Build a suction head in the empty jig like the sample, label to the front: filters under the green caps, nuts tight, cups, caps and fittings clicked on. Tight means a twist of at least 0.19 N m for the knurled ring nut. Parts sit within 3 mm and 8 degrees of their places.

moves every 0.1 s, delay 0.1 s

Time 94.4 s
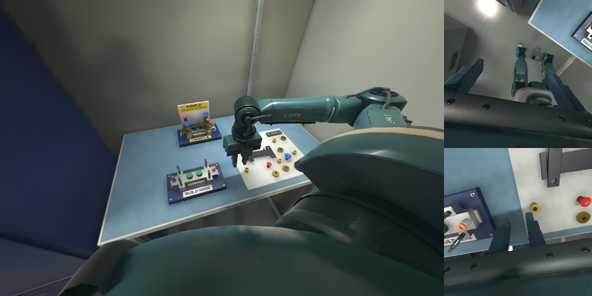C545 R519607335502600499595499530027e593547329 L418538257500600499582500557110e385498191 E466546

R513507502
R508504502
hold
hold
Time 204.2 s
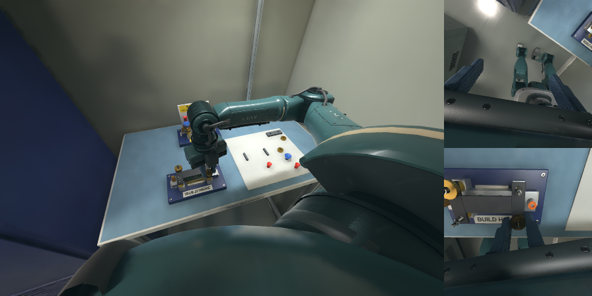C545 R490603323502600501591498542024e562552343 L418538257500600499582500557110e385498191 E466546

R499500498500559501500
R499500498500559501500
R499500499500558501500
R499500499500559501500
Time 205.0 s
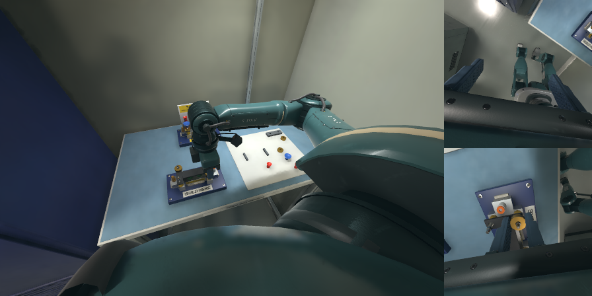C545 R491603323503600500521499402024e562556342 L418538257500600499582500557110e385498191 E466546

R498500500501560501500
R498500500501559500500
R498500501501559500500
R498500501501558501500e499504499
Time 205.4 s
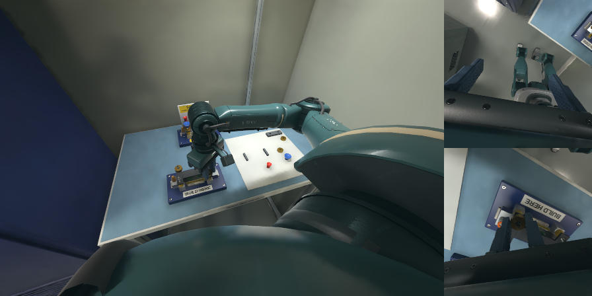C545 R491603323503600500436502423024e562559341 L418538257500600499582500557110e385498191 E466546

R499500501501558500500
R499500501501560500500
R499500501501560500500
R500500501501559500500
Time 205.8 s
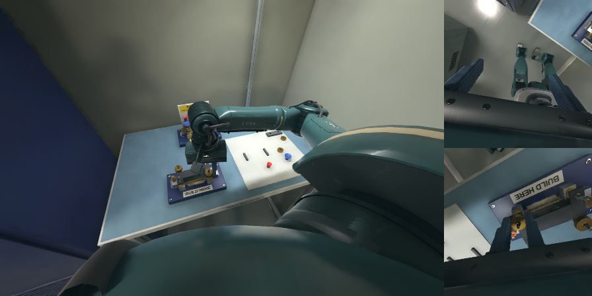C545 R491603323502600500400502501024e562561341 L418538257500600499582500557110e385498191 E466546

R500500501500559500500
R500500500500554500500e500503499
R500500500501533500500
R500500500500512500500
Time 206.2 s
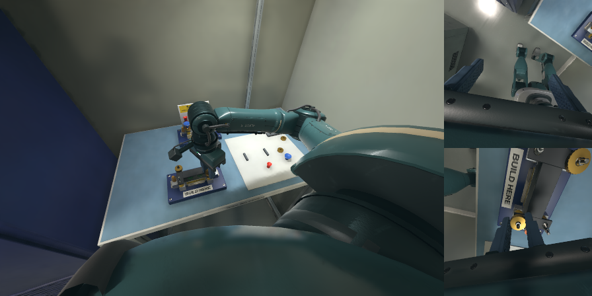C545 R490603323502600500437501577024e561564340 L418538257500600499582500557110e385498191 E466546

hold
hold
R500500500500475500510
R500499500500450500509
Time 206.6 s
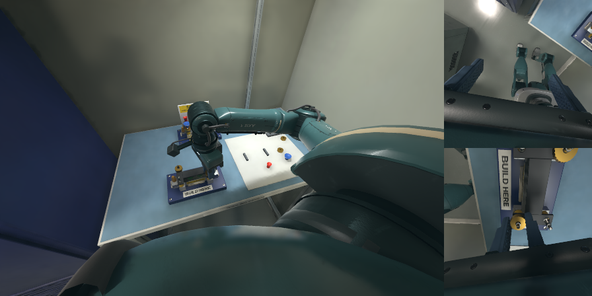C545 R490603323502600500445501584024e561564340 L418538257500600499582500557110e385498191 E466546

R500499500500441500500
R500500500500442500500
R500500500500441500500
R500500500500441500500
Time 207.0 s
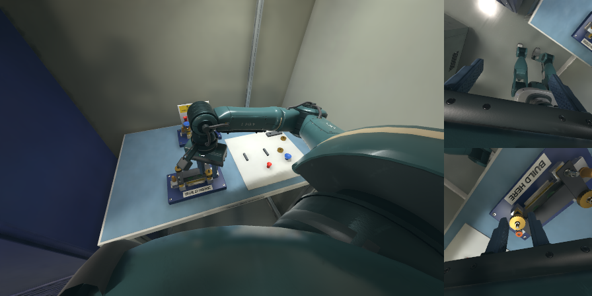C545 R490603323502600501402502517033e561561341 L418538257500600499582500557110e385498191 E466546

R500500500500442500500
R500500500500441500500
R500499500500441500500
R500500500500441500500
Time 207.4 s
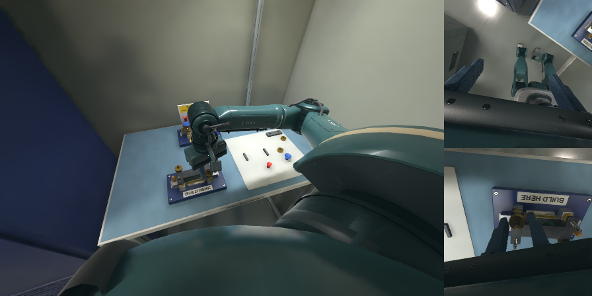C545 R490603323502600501425502434033e562559341 L418538257500600499582500557110e385498191 E466546

R500500500500442500500
R500500500500442499500e499493502
R500500500500441499500
R500500500499442500500
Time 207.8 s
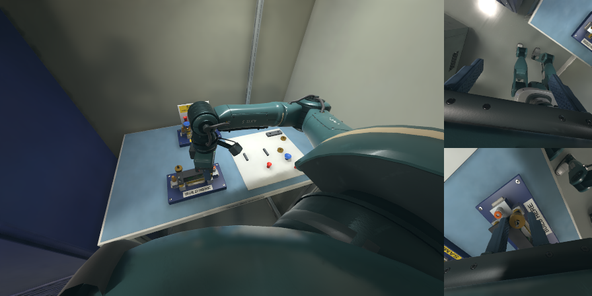C545 R491603323502600501506501400033e562557342 L418538257500600499582500557110e385498191 E466546

R500500500499441500500
R500500500500441500500
R500500500500441500500
R500500500500442500500
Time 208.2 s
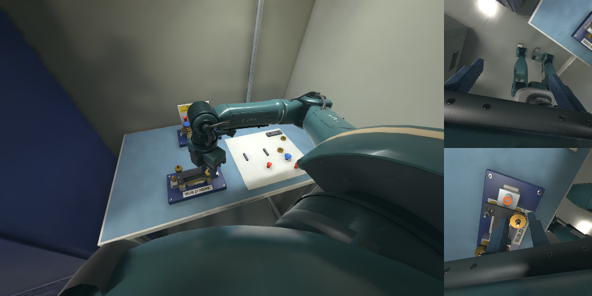C545 R490603323502600501581499442033e562555342 L418538257500600499582500557110e385498191 E466546

R500500500500441500500e501491502
R500500500500442500500
R500499500500441499500
R500500500500441499500
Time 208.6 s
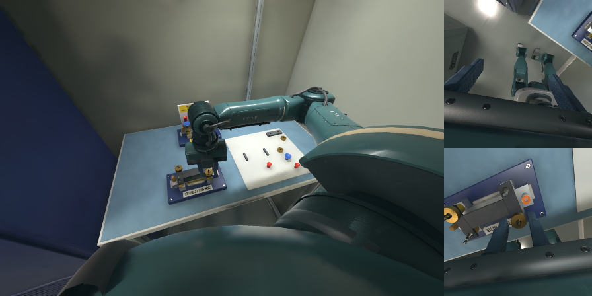C545 R491603323502600501596498527033e562552343 L418538257500600499582500557110e385498191 E466546

R499500500500441500500
R500500500500449500467
R500500500500491500500
R500500500500536500500
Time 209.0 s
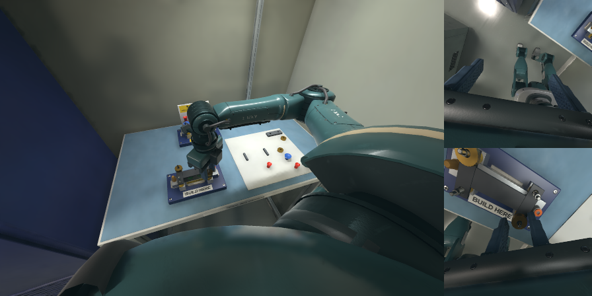C545 R490603323502600501543498590033e562551343 L418538257500600499582500557110e385498191 E466546

R500500500500555500500
R500500499500560500500
R500500499500560500500
R500500499500559500500
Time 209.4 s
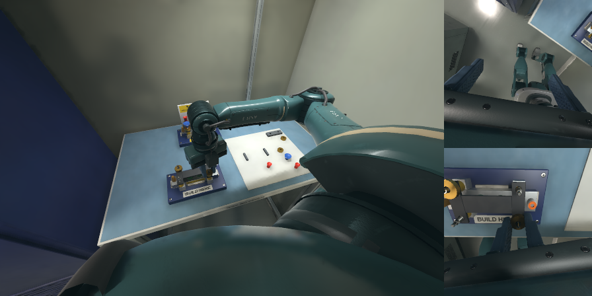C545 R491603323502600501591498542022e562552343 L418538257500600499582500557110e385498191 E466546

R499500498500559500500e500502500
R499500498500559500500
R499500499500560501500
R499500499500559501500
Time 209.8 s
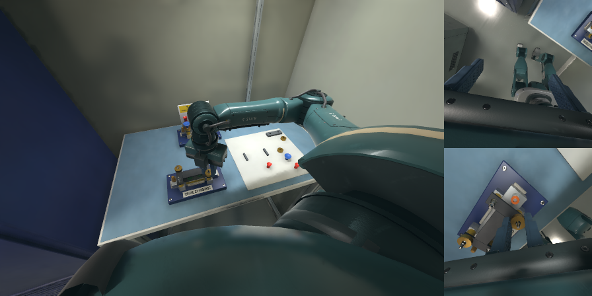C545 R491603323503600501590498455022e562554342 L418538257500600499582500557110e385498191 E466546

R498500499500558500500
R498500499501560501500
R498500499501559501500
R498500500500559501500
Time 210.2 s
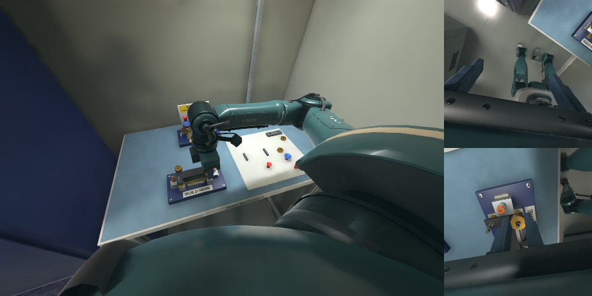C545 R491603323503600500521500402022e562556342 L418538257500600499582500557110e385498191 E466546

R498500500501559501500e500502500
R498500500501559500500
R498500501501560500500
R498500501501559500500
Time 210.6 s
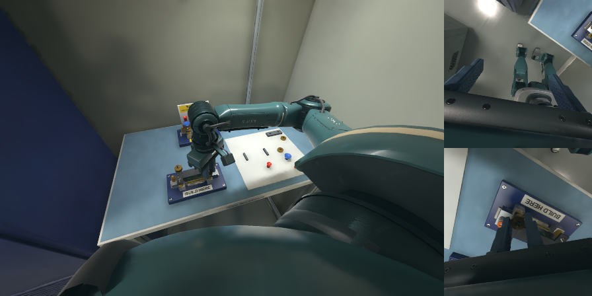C545 R491603323502600500437502422022e562558342 L418538257500600499582500557110e385498192 E466546

R499500501501559500500
R499500501501560500500
R499500501501559500500
R500500501501559500500
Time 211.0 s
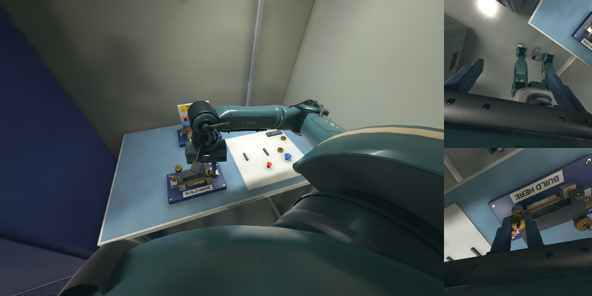C545 R491603323502600500400502501022e562561341 L418538257500600499582500557110e385498191 E466546

R500500501501559500500
R500500500501554500500
R500500500500534500500
R501500500500512500500
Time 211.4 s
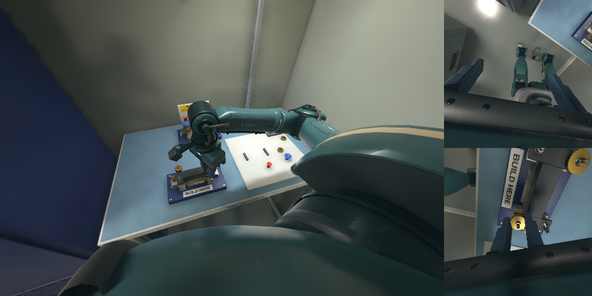C545 R490603323502600500436501577022e561564340 L418538257500600499582500557110e385498191 E466546

hold
hold
R500500500500475500511
R500499500500450500500
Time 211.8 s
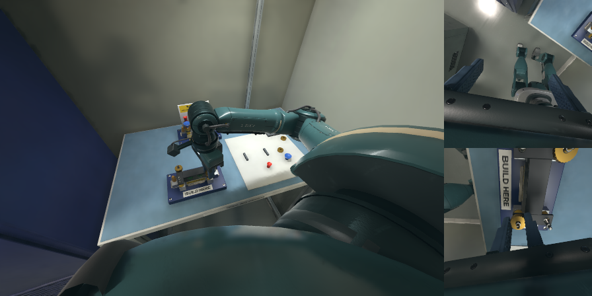C545 R490603323502600500445501583022e561564340 L418538257500600499582500557110e385498191 E466546

R500499500500442500500e501490503
R500500500500441500500
R500500500500441500500
R500500500500442500500
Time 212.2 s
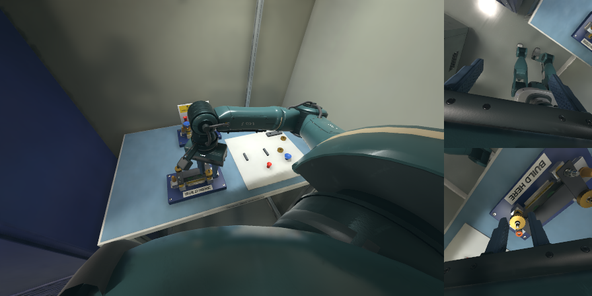C545 R491603323502600500401502516033e562561341 L418538257500600499582500557110e385498191 E466546

R500500500500441500500
R500500500500441500500
R500500500500442500500
R500500500500441500500
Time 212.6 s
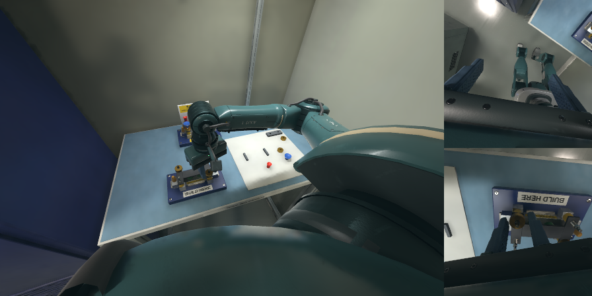C545 R491603323502600501425502434033e562559341 L418538257500600499582500557110e385498191 E466546

R499499500500441500500
R500499500500442500500e500491502
R500500499500441499500
R500500500500440500500
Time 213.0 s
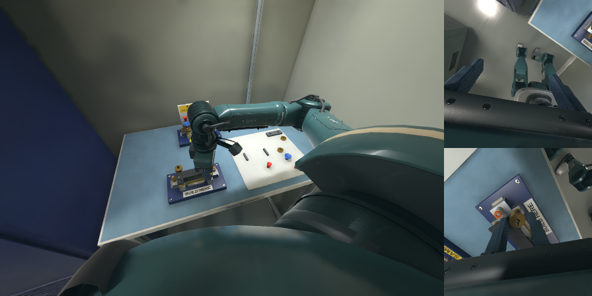C545 R491603323502600501505501400033e562556342 L418538257500600499582500557110e385498191 E466546

R500500500499441500500
R500500500500441500500
R500500500500442500500
R500500500500441499500
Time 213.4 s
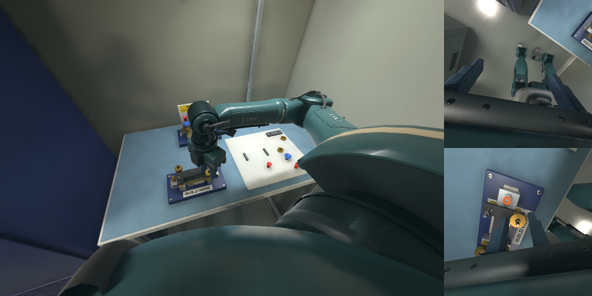C545 R490603323502600501582499442033e562554342 L418538257500600499582500557110e385498191 E466546

R500500500500441499500
R500500500500442500500
R500500500499442500500
R500500500500441500500e500493501
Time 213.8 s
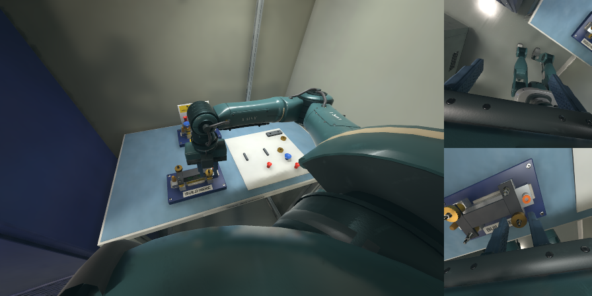C545 R491603323502600501596498527033e562553343 L418538257500600499582500557110e385498191 E466546

R499500500500441500500
R500500500500449500467
R500500500500492500500
R500500500500536500500
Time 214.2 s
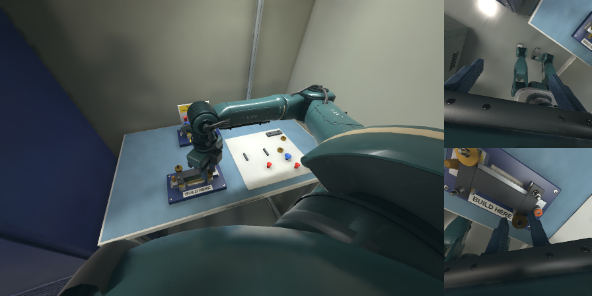C545 R490603323502600500543499590029e562551343 L418538257500600499582500557110e385498192 E466546

R500500499500555500500
R500500499500559500500
R500500499500559500500
R499500499500559500500
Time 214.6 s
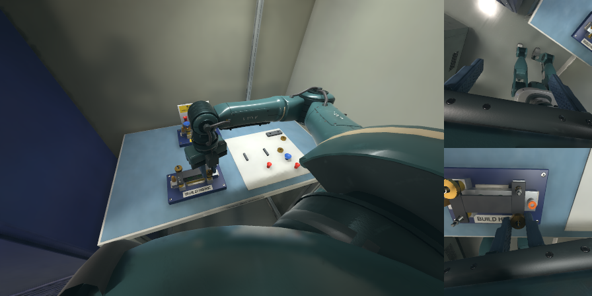C545 R491603323502600501591498542024e562552343 L418538257500600499582500557110e385498191 E466546

R499500499500559500500e499502500
R499500499500559500500
R499500499500559500500
R499500499500560501500
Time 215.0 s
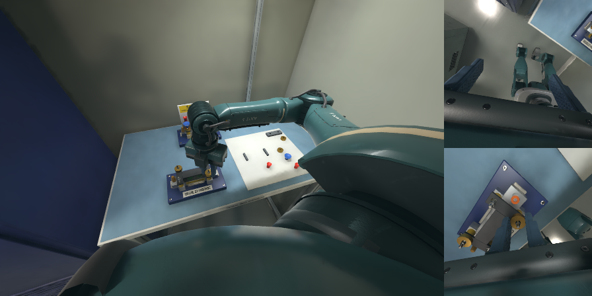C545 R491603323502600501590498457024e562554342 L418538257500600499582500557110e385498191 E466546

R499500499500559501500
R498500499500559501500
R498500500500559501500
R498500500501560501500
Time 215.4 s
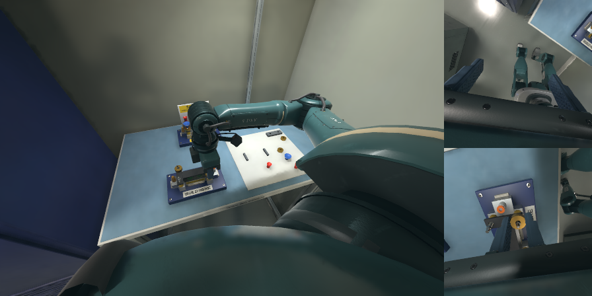C545 R491603323503600500522500402024e562556342 L418538257500600499582500557110e385498191 E466546

R498500500501560500500e499503500
R498500500501559500500
R499500500501559500500
R499500500501559501500
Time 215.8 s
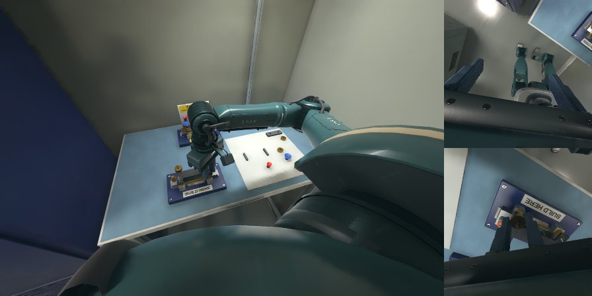C545 R491603323503600500437502422024e562558342 L418538257500600499582500557110e385498191 E466546

R499500500501560501500
R499500501500559500500
R499500501500558500500
R500500500500558500500
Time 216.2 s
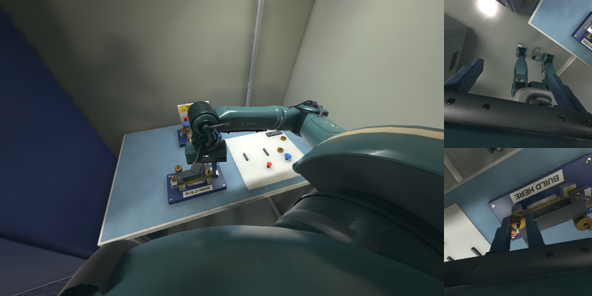C545 R491603323502600500400502501024e562561341 L418538257500600499582500557110e385498191 E466546

R500500500500558500500e500504499
R500500500501554500500
R500500500501535500500
hold
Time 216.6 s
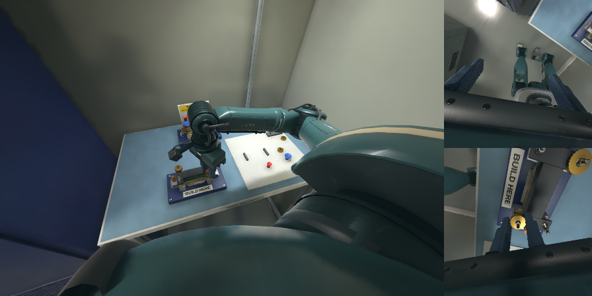C545 R490603323502600500436501577024e561563340 L418538257500600499582500557110e385498191 E466546

hold
R500500500500500500500
R500500500500496500510
R500500500500475500509
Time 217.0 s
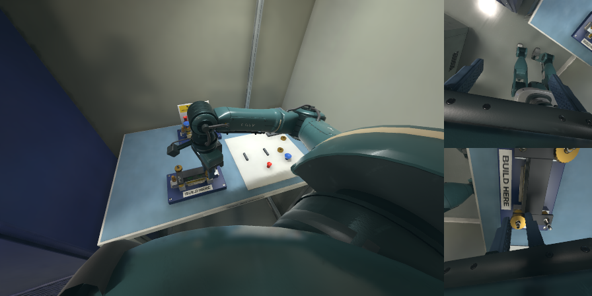C545 R490603323502600500444501583024e561564340 L418538257500600499582500557110e385498191 E466546

R500499500500453500500
R500499500500443500500
R500500500500442500500
R500500500500442500500
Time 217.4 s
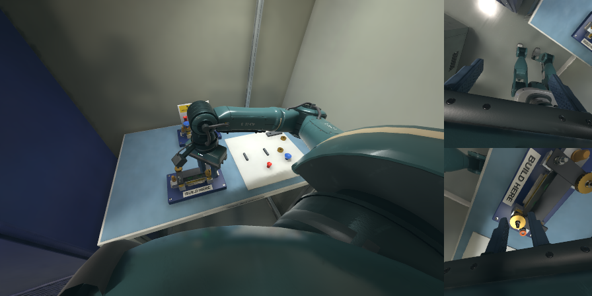C545 R490603323502600501407502538033e561562340 L418538257500600499582500557110e385498191 E466546

R500500500499441500500
R500500500499440500500
R500500500500442500500e501491502
R500500500500442500500
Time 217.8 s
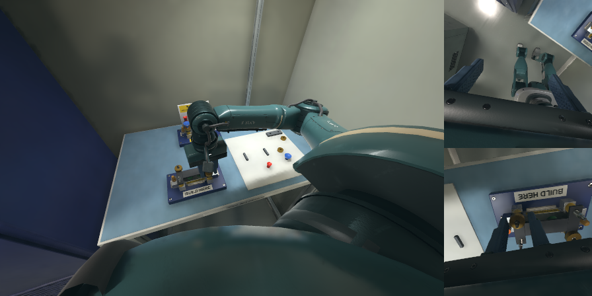C545 R490603323502600500413502451033e562560341 L418538257500600499582500557110e385498191 E466546

R500500500500441500500
R500500500500440500500
R500500500500440500500
R500499500500442500500
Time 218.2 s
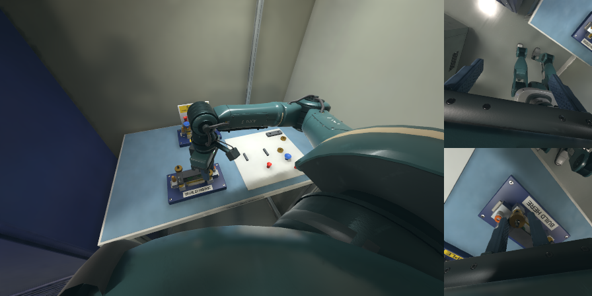C545 R490603323502600501484501401033e562557342 L418538257500600499582500557110e385498191 E466546

R500499500500441500500
R500500500500441500500
R500500500500441500500
R500500500500441499500
